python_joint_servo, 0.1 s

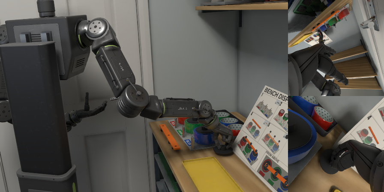R joints -36 27 46 84 27 -43 27, 170 -661 32, 0 0 -100, 45 -89 0, 18, tips 13 25 104, 21 56 105, 5 55 104, -8 34 48, -18 34 43. L joints -21 10 -36 92 137 -60 57, 251 -72 204, 28 -39 88, -1 91 41, 81, tips 13 10 103, 18 -89 104, 3 -90 105, -11 -90 102, -24 -88 86. Torso joints 920. Base. Camera -1088 -735 607, 92 29 -27, 28 -96 -7
right.servo_j([-0.626, 0.466, 0.806, 1.464, 0.478, -0.749, 0.467])
right.gripper.move(0.018)
right.move_thumb(0.013, 0.025, 0.104)
right.move_index(0.021, 0.056, 0.105)
right.move_middle(0.005, 0.055, 0.104)
right.move_ring(-0.008, 0.034, 0.048)
right.move_little(-0.018, 0.034, 0.043)
left.servo_j([-0.360, 0.180, -0.621, 1.597, 2.399, -1.044, 0.990])
left.gripper.move(0.081)
left.move_thumb(0.013, 0.010, 0.103)
left.move_index(0.018, -0.089, 0.104)
left.move_middle(0.003, -0.090, 0.105)
left.move_ring(-0.011, -0.090, 0.102)
left.move_little(-0.024, -0.088, 0.086)
torso.move(0.920)
base.move(0.000, 0.000, 0.000)

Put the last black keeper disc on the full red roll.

right.servo_j([-0.723, 0.486, 0.895, 1.660, 0.531, -0.903, 0.502])
right.gripper.move(0.003)
right.move_thumb(0.015, 0.043, 0.097)
right.move_index(0.019, 0.047, 0.102)
right.move_middle(0.005, 0.047, 0.101)
right.move_little(-0.018, 0.035, 0.043)
left.servo_j([-0.360, 0.180, -0.621, 1.596, 2.400, -1.045, 0.989])
